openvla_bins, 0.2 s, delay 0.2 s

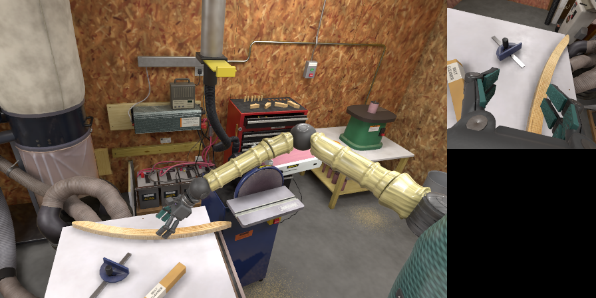R -254 316 1123, -70 69 18, -23 -45 86, 89. Camera 1008, 7 -86 -51

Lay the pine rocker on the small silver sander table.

113 129 146 130 136 136 203
